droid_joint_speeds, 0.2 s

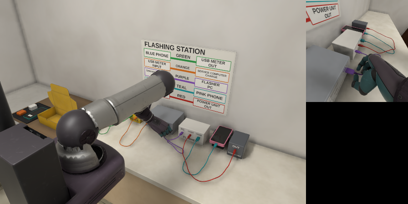R joints 11 85 47 80 67 -74 0, 645 65 968, 47 7 -88, 2 -100 -7, 5, tips 18 32 106, 18 61 108, 7 43 74, -10 41 66, -22 40 60. Torso joints 935. Base. Camera -258 -480 1723, 73 50 -47, 56 -83 -2

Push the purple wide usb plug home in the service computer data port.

[-0.01, 0.02, 0.00, -0.04, 0.00, 0.01, -0.02, 0.95, 0.000, 0.000, 0.000, 0.000, 0.000, 0.000, 0.000, 0.000, 0.000, 0.000, 0.000, 0.000, 0.000, 0.000, 0.000, 0.000, 0.000, 0.000, 0.00]
